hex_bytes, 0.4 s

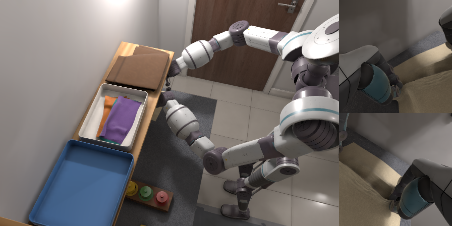R -54 1502 1235, -2 100 -3, -96 -2 27, 0, tips 21 43 152, 29 61 154, 6 59 153. L -107 1475 1063, -12 99 8, 95 14 -27, 0, tips 20 -48 151, 30 -58 153, 7 -55 151. Base. Camera 1522, 3 82 58, 100 -4 0

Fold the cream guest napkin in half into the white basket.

800800800800800800FF780784E7DF7FC7CC7E88017DB7F5800800800800800800FFF800800800800800800800800800800800800
